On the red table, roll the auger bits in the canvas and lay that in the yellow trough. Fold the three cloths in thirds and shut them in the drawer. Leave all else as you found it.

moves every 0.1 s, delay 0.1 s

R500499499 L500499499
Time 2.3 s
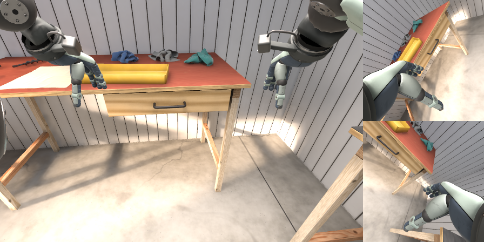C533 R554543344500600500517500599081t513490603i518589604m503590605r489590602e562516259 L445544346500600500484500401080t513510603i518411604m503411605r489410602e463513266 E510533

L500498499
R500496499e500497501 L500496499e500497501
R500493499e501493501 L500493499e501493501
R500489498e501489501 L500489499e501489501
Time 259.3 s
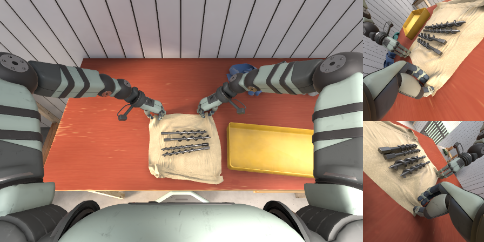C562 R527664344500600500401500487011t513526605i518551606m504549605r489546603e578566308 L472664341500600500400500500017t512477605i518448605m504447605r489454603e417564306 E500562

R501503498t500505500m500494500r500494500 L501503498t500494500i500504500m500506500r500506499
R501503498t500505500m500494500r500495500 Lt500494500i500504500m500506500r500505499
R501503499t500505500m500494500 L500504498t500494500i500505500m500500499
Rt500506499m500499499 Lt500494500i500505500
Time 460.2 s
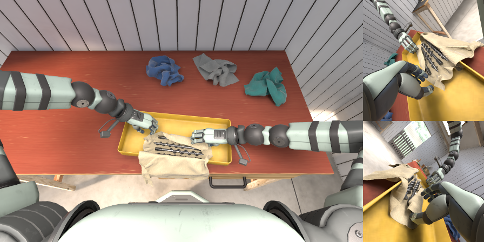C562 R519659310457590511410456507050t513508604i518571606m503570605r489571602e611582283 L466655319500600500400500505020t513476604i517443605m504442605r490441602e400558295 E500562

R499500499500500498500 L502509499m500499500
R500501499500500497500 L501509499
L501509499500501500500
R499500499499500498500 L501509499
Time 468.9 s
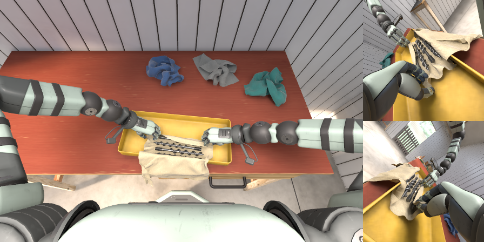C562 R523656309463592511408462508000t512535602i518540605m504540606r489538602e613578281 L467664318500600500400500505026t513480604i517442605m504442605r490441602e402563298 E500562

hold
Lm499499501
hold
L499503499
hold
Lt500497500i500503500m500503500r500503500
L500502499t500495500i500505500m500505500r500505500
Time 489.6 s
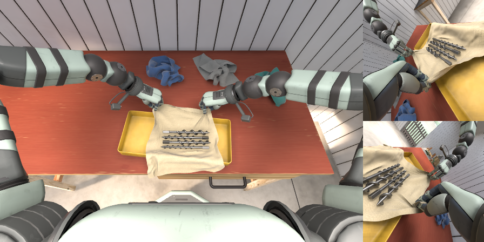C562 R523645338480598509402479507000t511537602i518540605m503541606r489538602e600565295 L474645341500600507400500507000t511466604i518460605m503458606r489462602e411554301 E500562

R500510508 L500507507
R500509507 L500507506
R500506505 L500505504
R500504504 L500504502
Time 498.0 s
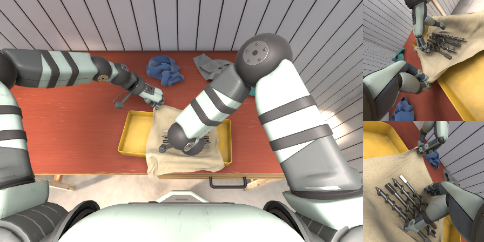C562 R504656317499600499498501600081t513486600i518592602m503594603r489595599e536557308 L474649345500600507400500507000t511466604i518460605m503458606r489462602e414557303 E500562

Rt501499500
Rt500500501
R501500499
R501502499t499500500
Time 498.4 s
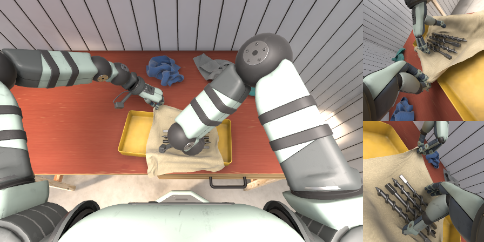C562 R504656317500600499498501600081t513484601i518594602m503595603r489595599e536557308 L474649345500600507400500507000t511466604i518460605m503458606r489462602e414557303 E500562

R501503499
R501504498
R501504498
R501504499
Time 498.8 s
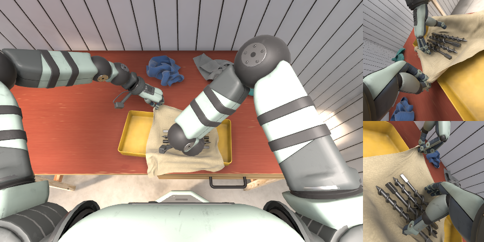C562 R504658317500600499498501600081t512485601i518594602m503595603r489595599e535558309 L474649345500600507400500507000t511466604i518460605m503458606r489462602e414557303 E500562

R501504499
R500504499
R500503499
R501503499
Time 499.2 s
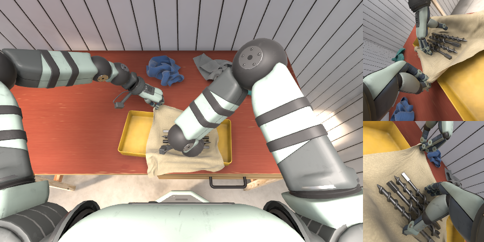C562 R503660317500600499498501600081t512485601i518594602m503595603r489595599e535560309 L474649345500600507400500507000t511466604i518460605m503458606r489462602e414557303 E500562

R501504498
R501504498
R501504499
R501504499
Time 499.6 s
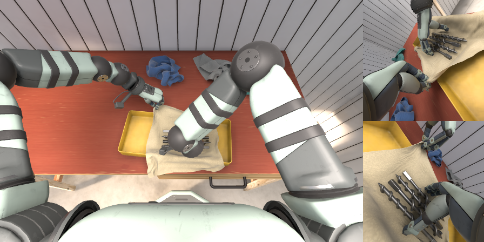C562 R504662317500600499498501600081t512485601i518594602m503595603r489595599e535561309 L474649345500600507400500507000t511466604i518460605m503458606r489462602e414557303 E500562

hold
hold
hold
R500499499501500500500t500502501i500498501m500497501r500499501
R500499500501501499500t500505503i500494503m500493502r500496503
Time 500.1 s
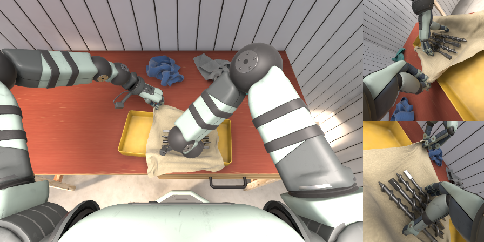C562 R504662317500600499498501600081t512485601i518594602m503595603r489595599e534562309 L474649345500600507400500507000t511466604i518460605m503458606r489462602e414557303 E500562

R500499500501501499500t500508504i500491504m500490502r500492503
R500500499t500511503i500489503m500489502r500490502
Rt500512502i500489502m500490501r500489501
R501500497t500501500i500501500m500495500r500495500
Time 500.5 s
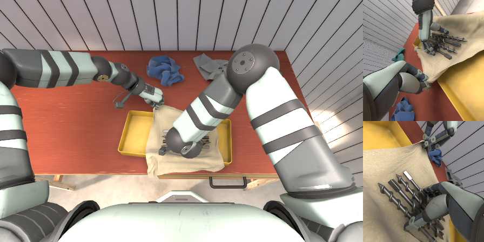C562 R503662317501600501499499600080t512492604i518585605m503584605r489586602e533562309 L474649345500600507400500507000t511466604i518460605m503458606r489462602e414557303 E500562

R501499496502500501500t500495499i500502500m500496500r500495500
R501499496503500501500t500496499i500498500m500501500r500500499
R501499495504500500500t500504501i500492501m500499500r500499500
R501498495505500500500t500512502i500490501m500497500r500498500
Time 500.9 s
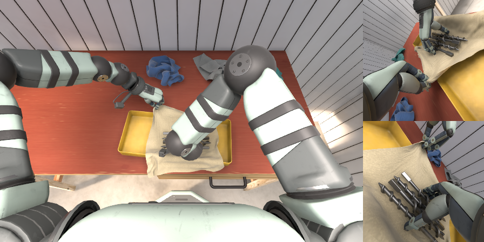C562 R503662316500600503499497600080t512490603i518583606m503581606r489582602e530563308 L474649345500600507400500507000t511466604i518460605m503458606r489462602e414557303 E500562

R501498494505500500500t500517504i500488501m500492500r500497501
R501498494506500500500i500489500
R501498495506500500500t500513503i499491500m500494500r500498500
R501498496505500500500
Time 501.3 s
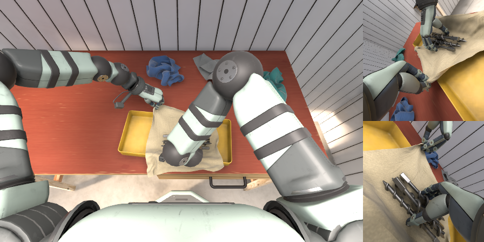C562 R503662315500599511499489599064t512499606i518575606m504576606r490580603e524565306 L474649345500600507400500507000t511466604i519460605m503458606r489462602e414557303 E500562

R501499497504500500500t501510501i500494499m500496499r500499500
R501499498503500500500i500494500r500498500
R501499498502500500500t501509501i500494500e499505500
Rt501510500i500494500m500496500
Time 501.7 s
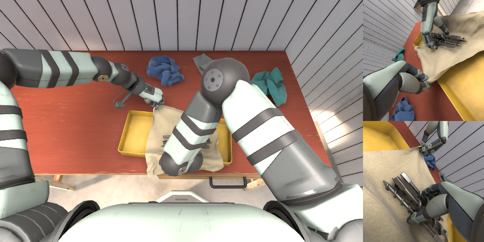C562 R503661315500599516498484599059t512502606i518573606m504574605r490578602e521567304 L474649345500600507400500507000t511466604i518460605m503458606r489462602e414557303 E500562

Rr500498500
Rm500496500
Rt500497498i500507500m500505500r500501500
Ri500508500m500507500
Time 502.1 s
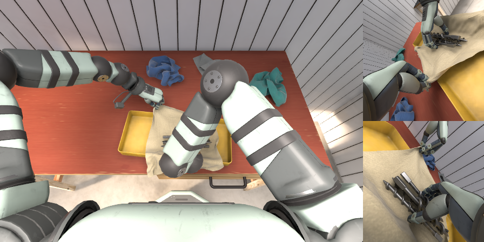C562 R503661314500599516499484599056t513504606i518571605m504573605r490576602e521567304 L474649345500600507400500507000t511466604i518460605m503458606r489462602e414557303 E500562

Rt500496498i500508500m500507500 L501499499
Rt500498499i500502500m500503500
Ri500499500m499500500
Rt500501501m500498500
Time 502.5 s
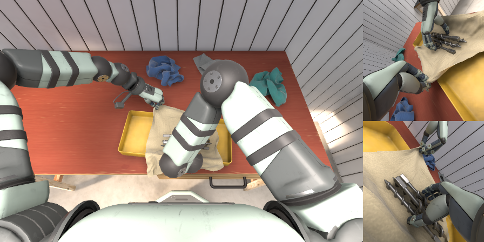C562 R503661314500599516499484599068t513499604i518580606m503580605r490578602e521567304 L474649345500600507400500507000t511466604i518460605m503458606r489462602e414557303 E500562

Rt500502501i500498500
hold
Rt500503500i500498500
Rt500504500m500498500
Ri500498500
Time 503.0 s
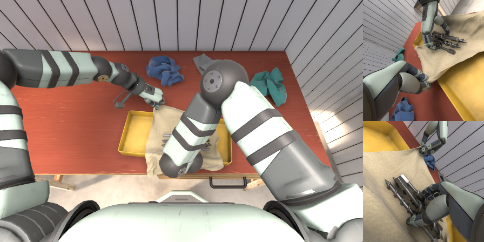C562 R503661315500599516499484599067t513499604i518578605m503579605r490578602e521567304 L474649345500600507400500507000t511466604i518460605m503458606r489462602e414557303 E500562

Rt499504500
Ri500497500m500498500
Rt499505501
Rm500497500
Ri499497500
hold
Rt500506500
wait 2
Rt500506501m500497500
Rt500507501i500495501m500498500r500497500
Rt500508501r500494500e499496499
R501499500r500494500
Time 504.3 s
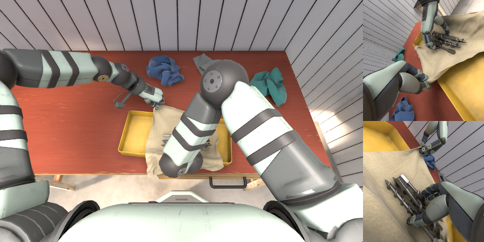C562 R503661315500599516499484599066t512500604i517578605m503578605r490577602e520567304 L474649345500600507400500507000t511466604i518460605m503458606r489462602e414557303 E500562

Rr500499500
R501500500
hold
hold
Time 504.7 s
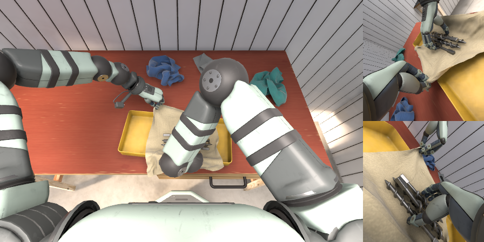C562 R503661315500599516499484599064t513500605i517577606m503577605r489576602e520566304 L474649345500600507400500507000t511466604i519460605m503458606r489462602e414557303 E500562

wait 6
Rt500504500i500498500
Rt500501500i500499500m500499500
Rt500499500i500501500m500501500r500501500
hold
Rt500499500i500501500m500502500r500502500
Ri500502500m500502500r500502500
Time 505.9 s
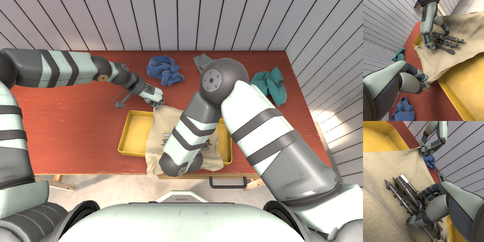C562 R503661315500599516499484599068t513498604i517578605m503578605r489577602e520566304 L474649345500600507400500507000t511466604i519460605m503458606r489462602e414557303 E500562

Rt500497500i500504500m500504500r500504500
Rt500496500m500504500r500504500
hold
Rt500499500
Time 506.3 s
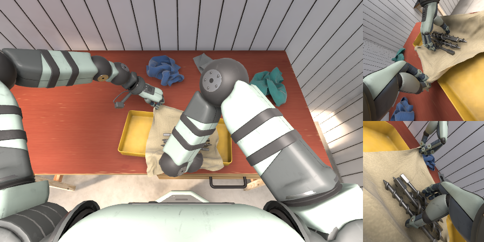C562 R503661315500599516499484599076t513494604i517582605m503582605r489581602e520566304 L474649345500600507400500507000t511466604i519460605m503458606r489462602e414557303 E500562

Rt500501500
hold
R501498499
R501497499t500501501
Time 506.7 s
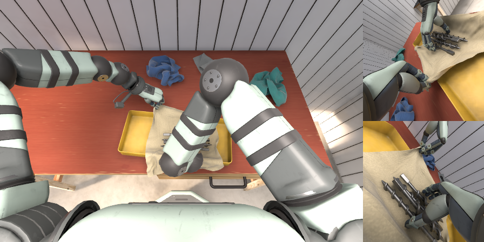C562 R503661315500599516499484599076t513494604i517582605m503583605r489581602e520566304 L474649345500600507400500507000t511466604i519460605m503458606r489462602e414557303 E500562

R501494499
R501492499
R501492499
R501495498
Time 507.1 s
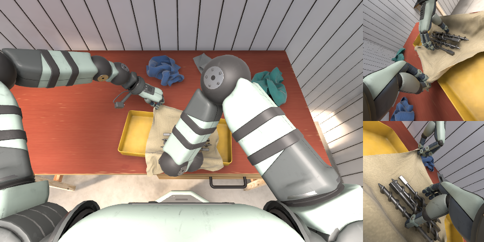C562 R503658315500599516499484599075t513495605i517582605m503583605r489581602e521563304 L474649345500600507400500507000t511466604i519460605m503458606r489462602e414557303 E500562

hold
hold
hold
R501491500498499500500e505483500
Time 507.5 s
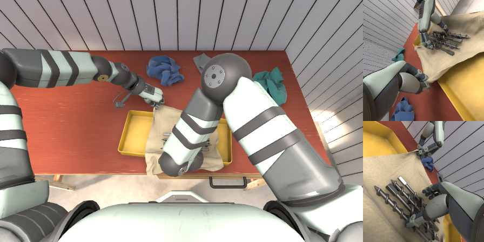C562 R503658315500599516499484599075t513495605i517582605m503583605r489581602e521563304 L474649345500600507400500507000t511466604i519460605m503458606r489462602e414557303 E500562

R502481501495498500500e512467499
R504473502494494500500i500501500m500501500r500502500
R506472504494490500500r500503500
R509477506497487500500
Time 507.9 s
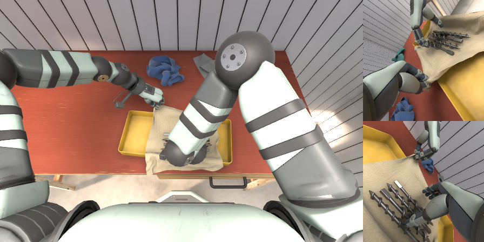C562 R505649316499600509491491599076t513495605i517583605m503583605r489583602e531549305 L474649345500600507400500507000t511466604i519460605m503458606r489462602e415557303 E500562

R510485507499485500500
R511490507500484500500
R511492508501484500500
R511494507502484500500
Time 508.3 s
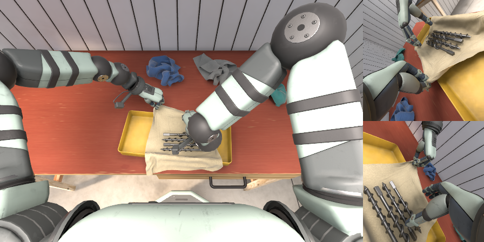C562 R508644319498600507469492595076t513495605i517583605m503584605r489584602e552544307 L474649345500600507400500507000t511466604i518460605m503458606r489462602e414557303 E500562

R511495507502485500500
R511495507502485500500
R511495507502484500500e557514490
R510496507502484500500
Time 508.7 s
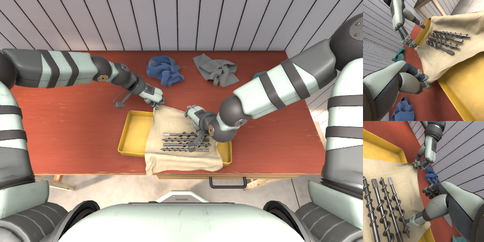C562 R512642323496599509450490586076t513495605i517583605m503584605r489584602e575546304 L474649345500600507400500507000t511466604i519460605m503458606r489462602e414557303 E500562

R510497508502484500500
R510497508502484500500
R510497508502484500500
R509498508502484501500
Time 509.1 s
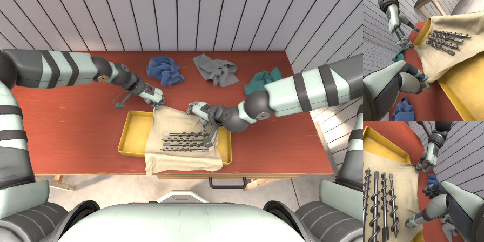C562 R516641326493599510432488572076t513495605i517583605m503584605r489584602e590550298 L474649345500600507400500507000t511466604i518460605m503458606r489462602e414557303 E500562

R510499508502484501500
R510500508502484500500
R510501508502484500500
R510501508502484501500
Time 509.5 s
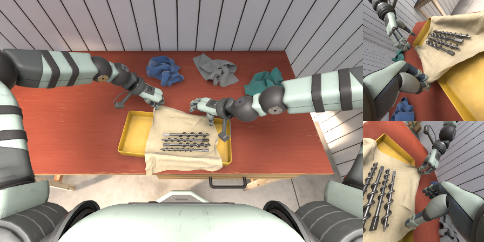C562 R520641330490599511418485555076t513495605i517583605m503584605r489584602e597552294 L474649345500600507400500507000t511466604i518460605m503458606r489462602e414557303 E500562

R510502508502484501500
R509502508502484500500
R509503508501485500500
R509503508501485500500
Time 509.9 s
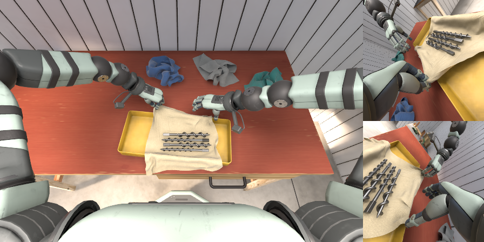C562 R524642334486598510408483534076t513495605i517583605m503584605r489584602e599554293 L474649345500600507400500507000t511466604i518460605m503458606r489462602e414557303 E500562

R509503508501485501500
R508502507501486501500e497506504
R508502506501487500500e497506504
R506501505501490500500
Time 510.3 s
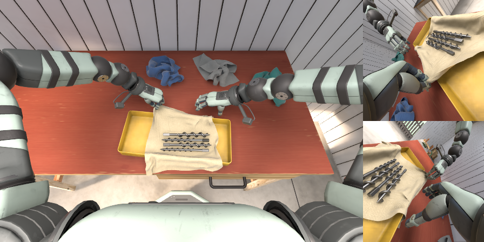C562 R527643337483598509403482514076t513495605i517583605m503584605r489584602e598555294 L474649345500600507400500507000t511466604i518460605m503458606r489462602e414557303 E500562

R504500504501493500500
hold
hold
hold
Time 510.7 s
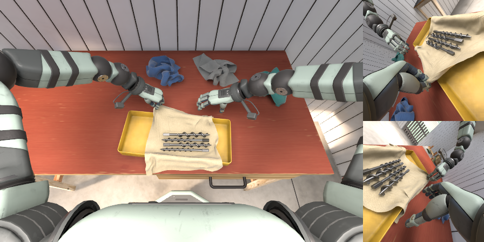C562 R528644338483598508402482508076t513495605i517583605m503584605r489584602e597555295 L474649345500600507400500507000t511466604i518460605m503458606r489462602e414557303 E500562

Ri500501500
Rt500499500i500502500m500501500
Rt500497499i500504499m500503500r500502500
Rt500495499i500504499m500505500r500504500
Ri500504499m500505500r500505500
Rt500497499r500504500
hold
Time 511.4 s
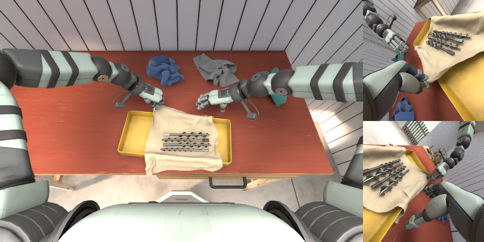C562 R528644338483598508402482508081t513491604i517589604m503589605r489589602e597555295 L474649345500600507400500507000t511466604i518460605m503458606r489462602e414557303 E500562

hold
hold
R500501500499501500500t500507501i500497501m500497500r500496500
R500502500498502499500t500511501i500493501m500493500r500493500
R500503501497504498500t500513501i500490501m500490500r500490500
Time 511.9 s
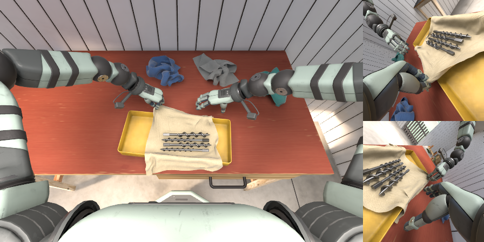C562 R528644339483598508402482509081t513493604i517588605m503588605r489588602e597556295 L474649345500600507400500507000t511466604i518460605m503458606r489462602e414557303 E500562

R501503502496506498500t500512500i500490500m500489500r500490500
R501504502495506498500t500512500i500490500m500489500r500489500
R501504502495506498500t500512500i500490500m500489500r500489500
R501504502495506498500t500507500i500489500m500489500r500489500
